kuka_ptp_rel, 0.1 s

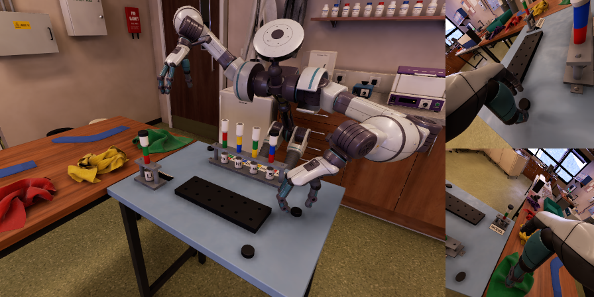R joints 20 134 36 119 102 -57 58, 658 -218 1151, 0 0 -100, 100 0 0, 119, tips 21 -14 152, 30 130 154, 6 130 155. L joints 105 69 -61 97 96 -66 -20, 766 388 891, 0 0 -100, -71 70 0, 53, tips 21 -21 153, 33 -94 155, 9 -95 155. Torso joints 286. Camera 1387 544 1374, -73 -52 -45, -59 81 1

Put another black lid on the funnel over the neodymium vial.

L: PTP_REL {A1 -0.74, A2 0.07, A3 -0.05, A4 -0.06, A5 -0.14, A6 0.68, A7 -0.36}
L: GRIP(43.7)
L: SET_thumb({thumb_x 0.0, thumb_y -2.0, thumb_z 0.0})
L: SET_index({index_x 0.0, index_y 1.0, index_z 0.0})
L: SET_middle({middle_x 0.0, middle_y 2.0, middle_z 0.0})
